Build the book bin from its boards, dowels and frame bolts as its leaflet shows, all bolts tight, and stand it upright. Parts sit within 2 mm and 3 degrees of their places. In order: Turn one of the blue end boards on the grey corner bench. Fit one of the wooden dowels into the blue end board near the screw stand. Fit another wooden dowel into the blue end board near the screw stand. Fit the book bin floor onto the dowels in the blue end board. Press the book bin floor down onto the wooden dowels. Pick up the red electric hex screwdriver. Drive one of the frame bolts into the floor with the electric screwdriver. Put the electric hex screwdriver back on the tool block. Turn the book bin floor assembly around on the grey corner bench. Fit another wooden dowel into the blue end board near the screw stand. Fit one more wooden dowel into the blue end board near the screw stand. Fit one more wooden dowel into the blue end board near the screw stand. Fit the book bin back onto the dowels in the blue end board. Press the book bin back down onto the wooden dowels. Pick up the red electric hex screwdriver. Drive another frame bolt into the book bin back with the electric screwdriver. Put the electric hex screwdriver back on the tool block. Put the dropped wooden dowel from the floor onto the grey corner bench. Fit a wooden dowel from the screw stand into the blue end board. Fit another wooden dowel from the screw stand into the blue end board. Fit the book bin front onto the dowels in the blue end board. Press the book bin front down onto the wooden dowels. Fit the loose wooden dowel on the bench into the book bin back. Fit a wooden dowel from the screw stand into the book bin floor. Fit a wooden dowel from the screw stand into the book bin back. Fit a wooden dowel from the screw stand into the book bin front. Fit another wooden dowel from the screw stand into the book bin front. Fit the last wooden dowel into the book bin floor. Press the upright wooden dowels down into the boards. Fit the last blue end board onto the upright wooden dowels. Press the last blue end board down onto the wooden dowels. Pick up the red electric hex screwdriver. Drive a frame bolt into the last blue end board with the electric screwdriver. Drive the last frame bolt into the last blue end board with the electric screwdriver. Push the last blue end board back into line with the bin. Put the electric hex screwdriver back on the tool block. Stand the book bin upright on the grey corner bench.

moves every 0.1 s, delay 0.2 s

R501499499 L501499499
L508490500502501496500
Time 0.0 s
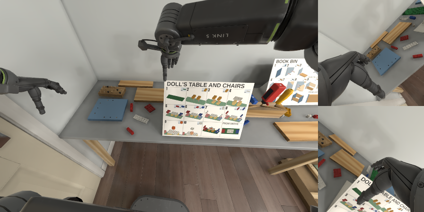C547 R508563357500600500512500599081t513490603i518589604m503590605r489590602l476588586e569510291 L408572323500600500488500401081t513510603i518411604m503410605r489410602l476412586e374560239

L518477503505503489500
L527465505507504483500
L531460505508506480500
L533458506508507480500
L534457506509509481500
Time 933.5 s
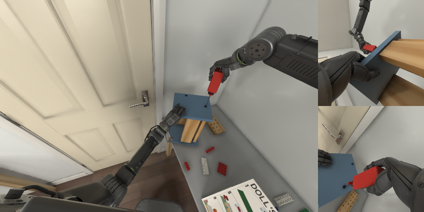C547 R566574360510599505457499590034t503519603i532559607m511573607r488559605l477556592e614540276 L532622355552506585458589519009t525467604i518442607m504449606r489457600l476430592e458627263

Rt514529490i498496500r502490498
Rt516528491m493478495r502489498
Rt519527492i499498500m492479496
Rt521525494i500499500r501488498
hold
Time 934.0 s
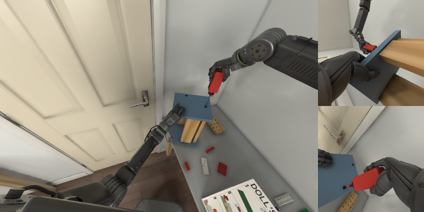C547 R566575360509599506455499589031t494521600i531556607m515573607r488562605l477556592e614541275 L532622355552506585458589519009t524467604i518442607m504449606r489457600l476430592e458627263

hold
R498496499499503500500
R498492499m498485497
R499487499t524522496
R499482500i497494500
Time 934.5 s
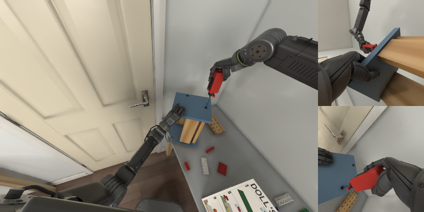C547 R566575360510599507454499589027t491524599i533560607m508567607r488560606l477556592e614541275 L532622356552506585458589519010t523468604i517442607m504449607r489457600l476430592e457627263

R498482499m499487496
Rt520524494m499486496r501490498 Lt494478489
Lt493478490
Rt507526491i494488500m499486496r500496499
R499498499499502501500r500498500 Li500508498
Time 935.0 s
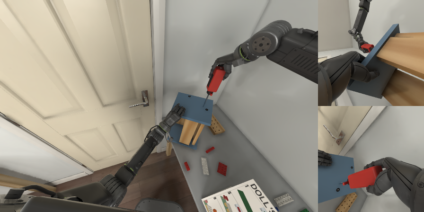C547 R566570360510599506456500590031t506521603i536565607m507565607r489553605l477556592e613539275 L532622355553506585458589519010t523468604i517442607m504449607r489457601l476430592e457627262

Rt506527490i494489500m500487497r500499500
Rt507528490r501500500
R498498498501500500500t507528490 L498499499t498483493i500506499m500507497r501504498
Lt498494498i500502500m500503499r500502499
Lt500501500i500499500m500499500r500499500l500499500
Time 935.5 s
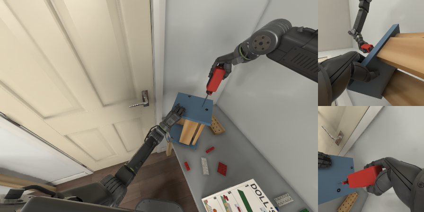C547 R566570360509600504458500591031t505521602i536565607m508564607r488552605l477556592e613539276 L532622355553506585459589519010t523468604i517442606m504449607r489457600l476430592e457627262

Lt499501500i500499500l500498500
L499500499t499502500i500498500m500498500r500498500l501499500
Lt499502500i500497500m500497500r500498500l500496500
L499500499501500500500t497507500i500495499m500495499r499492500l500494499
Lt494512501i500492499m500490499r498483501l500492498
Lt492517501i500489499m500486499r499484501l501492497
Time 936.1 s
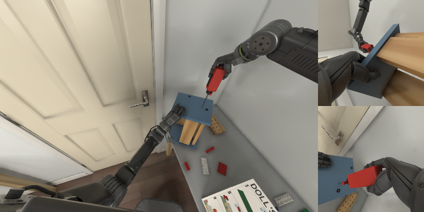C547 R566570360509599505458499591031t504522602i536565607m508565608r489553605l477556592e613539276 L532622355553506585459589519015t524471604i517440607m504446607r489455601l476428592e457627262

Lt493519500i500487499m500483499r501481501l500490495
R498494498500499500500 L496498494t495520500i500487500m500488500r501486501
R498486498500498499500 L489497484t497517500i500484499m500486500r500484501l501495497
R497479498501497499500 L483497474t498516499i500487499m500483500r501480500l501497498
R496477497501495499500 L479497467t499512498r501483500
